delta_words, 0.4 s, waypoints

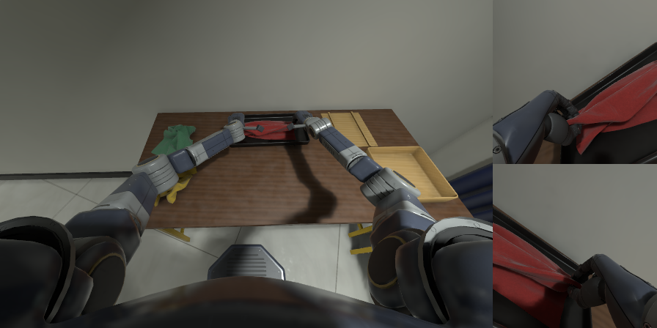R 251 615 629, -6 94 33, -4 -34 94, 1, tips 16 42 123, 21 58 126, 4 58 125, -13 52 122, -27 55 109. L -28 613 612, 3 94 34, 4 34 -94, 3, tips 16 -41 123, 21 -58 125, 4 -59 124, -12 -55 121, -28 -57 109. Base. Head 0 57. Camera 673, 0 84 54, 100 0 0

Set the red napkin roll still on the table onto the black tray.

R right 1 down 8 away 12 tipnear 1 close 1t501508497i500493498m500497499r500500500l500500500 L left 1 down 10 away 11 tipnear 1 close 3t501493498i500506498m500502499r500500500l500500500 B500500500
